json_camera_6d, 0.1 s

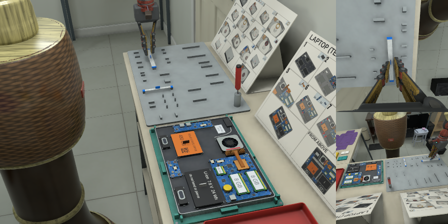R -75 -253 1500, 4 83 55, -98 14 -14, 14. Camera 1539, -5 -83 -56
{"arm": {"position": [-0.075, -0.253, 1.500], "rotation": [0.197, 0.535, -0.822, -0.980, 0.138, -0.144], "gripper": 0.014}}

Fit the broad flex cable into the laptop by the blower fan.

{"arm": {"position": [-0.074, -0.251, 1.504], "rotation": [0.197, 0.537, -0.821, -0.980, 0.141, -0.143], "gripper": 0.014}}
